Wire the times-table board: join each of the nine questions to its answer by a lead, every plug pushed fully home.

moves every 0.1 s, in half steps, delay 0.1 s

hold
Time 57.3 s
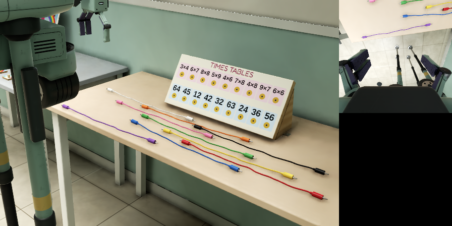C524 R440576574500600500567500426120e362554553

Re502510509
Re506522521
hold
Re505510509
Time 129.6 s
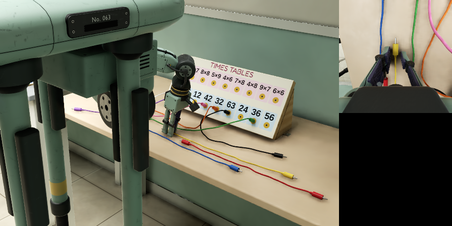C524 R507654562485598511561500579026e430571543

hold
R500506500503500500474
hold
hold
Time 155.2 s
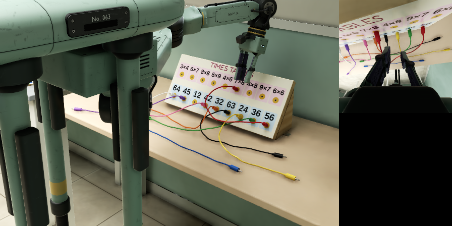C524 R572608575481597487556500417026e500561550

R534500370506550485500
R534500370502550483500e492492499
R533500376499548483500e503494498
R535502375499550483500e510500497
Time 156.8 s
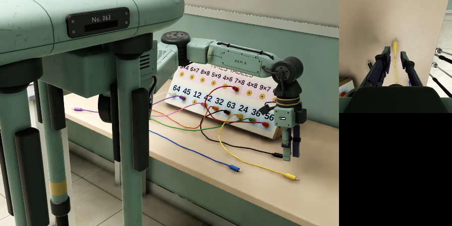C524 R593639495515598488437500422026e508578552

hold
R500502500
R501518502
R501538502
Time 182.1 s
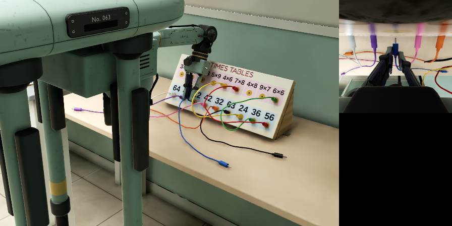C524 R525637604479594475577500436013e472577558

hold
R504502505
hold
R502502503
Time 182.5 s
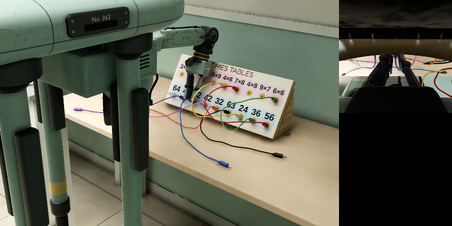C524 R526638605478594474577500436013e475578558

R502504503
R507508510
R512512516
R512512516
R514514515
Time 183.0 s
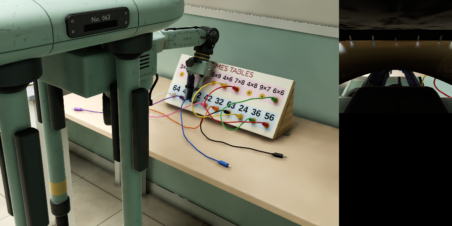C524 R527639606478594473577500436013e477579558

R509510511
hold
R504504505
R500500500
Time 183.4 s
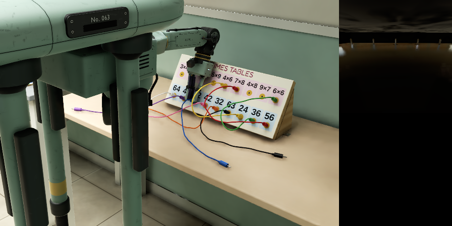C524 R528640607478594474577500436013e479580558

R499500498
hold
hold
R500500500500500500513
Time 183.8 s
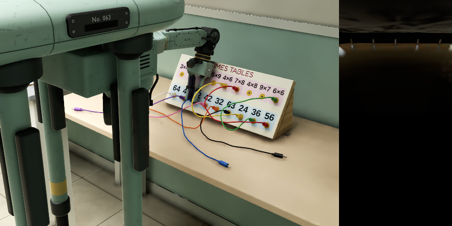C524 R528640607479594475577500436013e477579558

hold
hold
hold
hold
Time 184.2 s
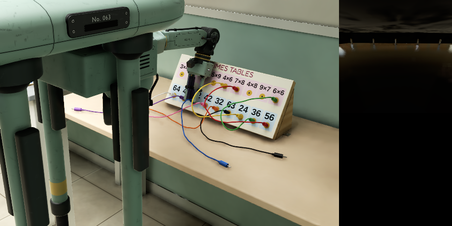C524 R528640607479594475577500436026e477579558

hold
R501482502500502500500
R502452503502508499500e505474496
R506416508504516495500e507452492
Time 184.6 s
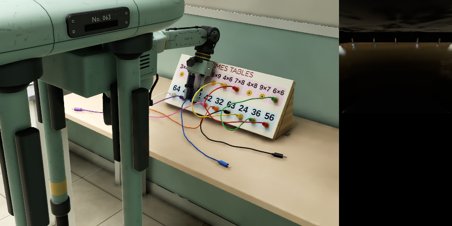C524 R528637607478594475576500435026e478579558

R507392510507528492500e503440488
R512384493508538491500e495434486
R518394464508540491500e475436484
R524420429505540491500e453446481
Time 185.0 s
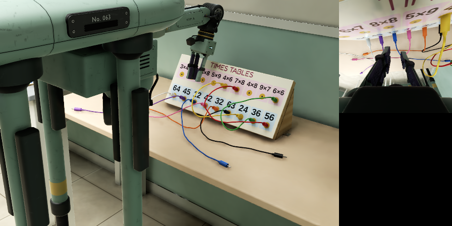C524 R530615606479597485560500420026e477567556

R527462401505540491500e437466483
R530490381504540489500e433478486
R529500377501540489500e445486487
R529502374500540487500e457492490
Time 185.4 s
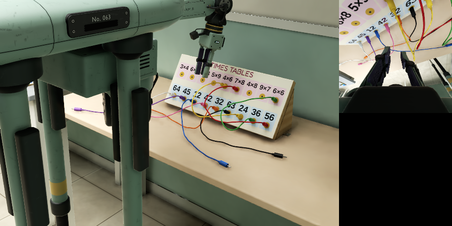C524 R536607585484599496533501406026e465558552

R530502376500538487500e470498493
R529502374499538488500e479502496
R531502373497540487500e489504499
R532500374497540487500e497506502
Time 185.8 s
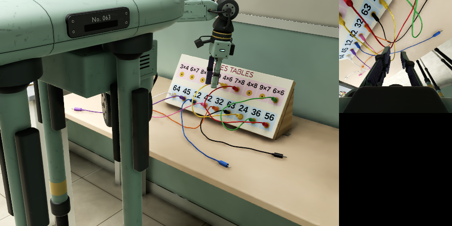C524 R542607558492600501504501400026e458556550

R532500374496540488500e509506505
R531502373493540488500e519510508
R532504374493538488500e529512511
R531514373493540488500e538516514
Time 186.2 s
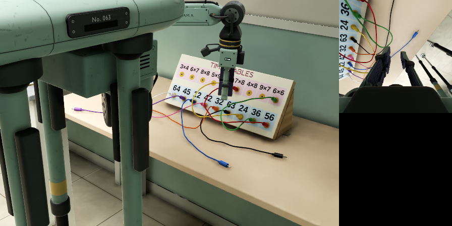C524 R549607532501600501475501403026e460557550

R530530376493540488500e547520515
R527554388491540489500e550536519
R524580403490540487500e547552522
R521592419489538489500e541562521
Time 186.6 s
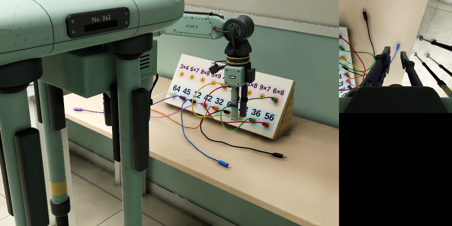C524 R554616507508600496448501415026e469560553

R516592435490536490500e536564518
R512580453492530493500
R508556468495520494500
R506534478496512495500
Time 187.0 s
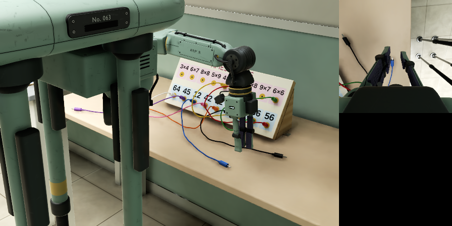C524 R557633495512599488429500430026e477572557

R503514490
hold
hold
hold
B501503500
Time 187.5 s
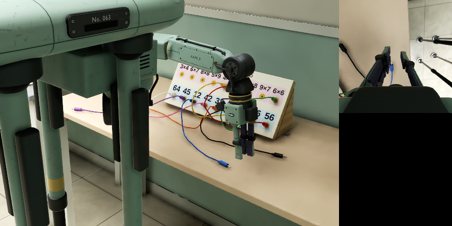C524 R558636493513598486426500432026e479576558

B503510500
B506519500
B508527500
B510532499
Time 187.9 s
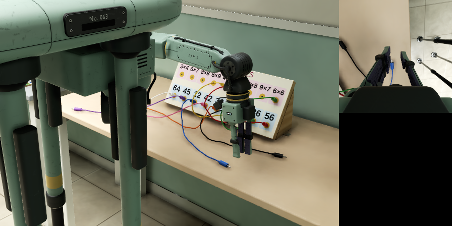C524 R555636496513598486427500432026e477576561

B510534499
B509531500
B508525500
B505516500
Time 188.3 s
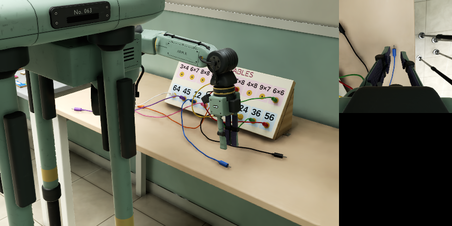C524 R547636508513598486426500432026e469576573

B502507499
hold
hold
hold
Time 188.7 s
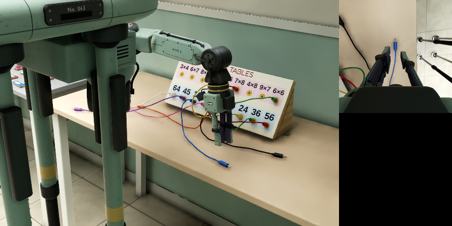C524 R545636512513598486426500432026e466576577

hold
hold
hold
R500516500
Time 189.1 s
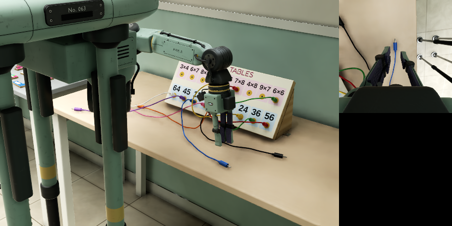C524 R545636512513598486426500432026e467576577

R498532501500498500500
R498548501500496500500
R498556504500496500500
R498558501500496500500e502524503
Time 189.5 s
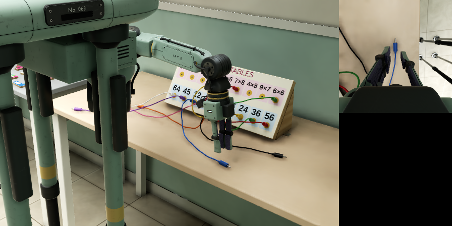C524 R545644512513598486428500431026e467579577

R498548501e501516502
R500536500
R500526500
hold
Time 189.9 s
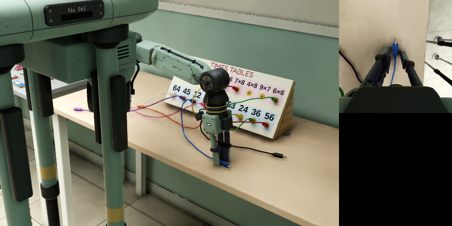C524 R545654512513598486428500430026e467584578

hold
hold
R498506501500500500474
hold
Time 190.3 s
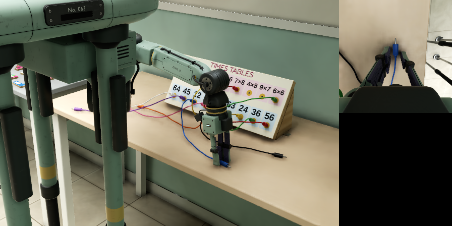C524 R545654512514598487428501430026e467584578

R498506501498500501500
R496506498
hold
hold
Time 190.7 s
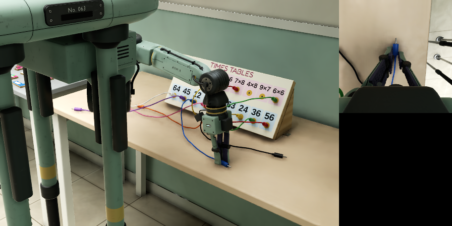C524 R545654513514598487428501430013e467584578

R496500498
R496474501500496503500
R496438508501490502500
R495404516504478505500e487436493
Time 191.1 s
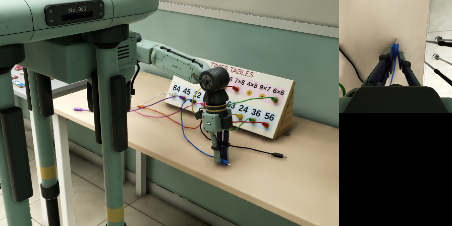C524 R545650513513598487430500429013e467583578

R491386522507466510500e490416487
R489380529507460512500e491416482
R486382538507458512500e481422479
R478396557505460514500e464436480
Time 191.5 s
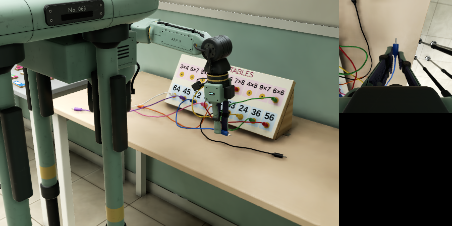C524 R543626518510599495450500414013e464568575

R471412578504458512500e449450479
R463440599503458513500e438470482
R459470610504460515500e439484486
R457488619504460515500e445492487
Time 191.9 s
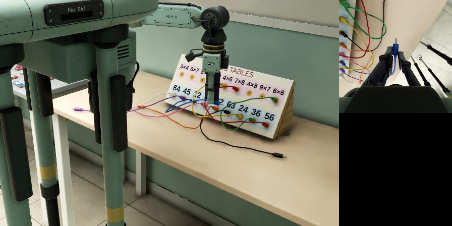C524 R536610536502600499478499403013e453558571

R456496623503458513500e450494488
R453500622501456514500e456496489
R453500622501458514500e467496490
R454500624501458514500e480498493
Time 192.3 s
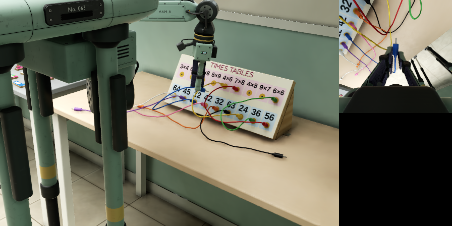C524 R527609561492600498508499400013e442557569

R454500624500458513500e489498496
R454500621498460514500e500500500
R453500622498458514500e510500503
R454502621497458512500e519504508
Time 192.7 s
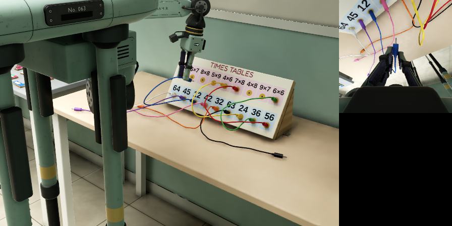C524 R517609587484598492537499407013e440557568

R456502620496460511500e527512512
R457504621494458512500e543516517
R466508620494460512500e563520520
R489520607496462511500
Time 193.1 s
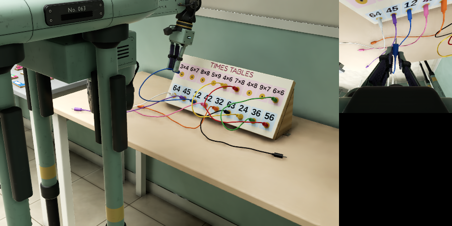C524 R508610612480596481564498423013e446560570

R515532585496470508500
R526532560499482506500
R524526537
R513514517
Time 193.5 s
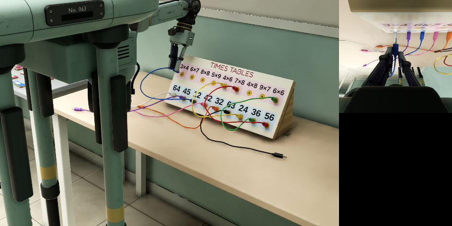C524 R511615628479594474577499436013e464567575

hold
hold
hold
R504502505500496500500
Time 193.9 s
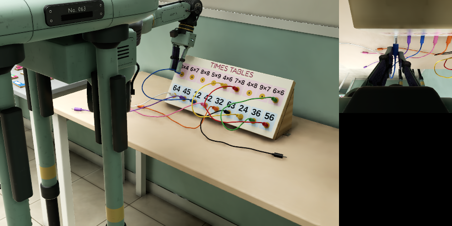C524 R512616629479595475577500436013e468569575

R507506510498492501500
R509510511
R510510510
hold
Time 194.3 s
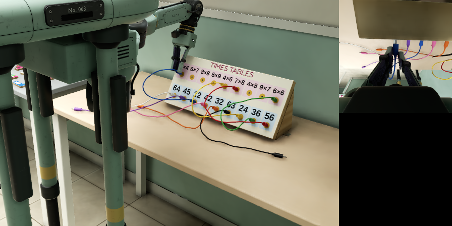C524 R513618631480594473579500439013e472570575

hold
R502502503
R502502503502500499500
R504502505
R509506511
